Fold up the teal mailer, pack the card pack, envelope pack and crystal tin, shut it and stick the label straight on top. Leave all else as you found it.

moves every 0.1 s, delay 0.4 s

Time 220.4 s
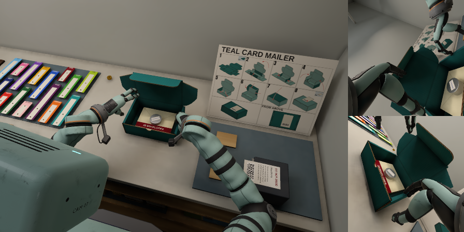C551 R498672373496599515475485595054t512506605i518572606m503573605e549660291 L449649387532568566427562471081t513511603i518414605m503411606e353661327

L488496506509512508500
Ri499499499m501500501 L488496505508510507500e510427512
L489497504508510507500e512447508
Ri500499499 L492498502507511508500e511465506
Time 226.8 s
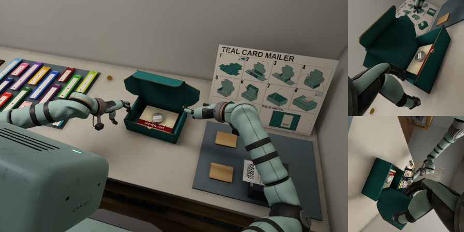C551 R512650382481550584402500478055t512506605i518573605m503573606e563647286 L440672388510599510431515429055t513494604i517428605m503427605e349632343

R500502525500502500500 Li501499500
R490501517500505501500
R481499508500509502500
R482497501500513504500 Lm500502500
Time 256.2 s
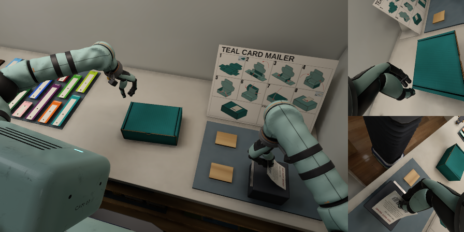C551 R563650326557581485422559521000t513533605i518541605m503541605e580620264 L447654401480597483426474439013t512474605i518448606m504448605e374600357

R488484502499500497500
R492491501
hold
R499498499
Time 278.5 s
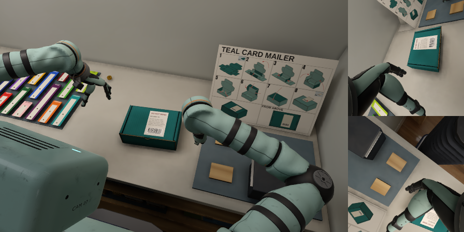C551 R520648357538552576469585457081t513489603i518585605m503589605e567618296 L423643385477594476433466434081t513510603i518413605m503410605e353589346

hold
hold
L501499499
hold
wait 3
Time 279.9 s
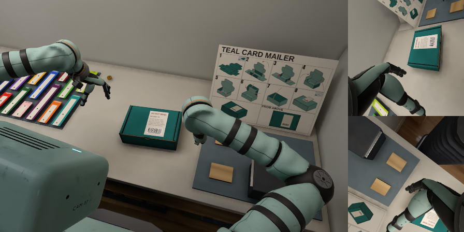C551 R520648357538552576469585457081t513489603i518585605m503589605e567618296 L423643385476594476433466434081t513510603i518413605m503410605e352589346

done
